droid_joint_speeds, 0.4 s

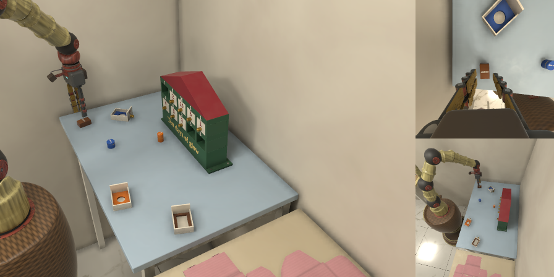R joints -31 11 20 100 0 48 39, 491 276 75, 0 0 -100, -14 -99 0, 42. Torso joints 133. Base. Camera -149 -967 881, 61 54 -59, 67 -74 1

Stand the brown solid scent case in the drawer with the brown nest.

[0.00, 0.05, 0.04, 0.00, 0.00, -0.07, 0.00, 0.68, 0.000, 0.000, 0.000, 0.000]
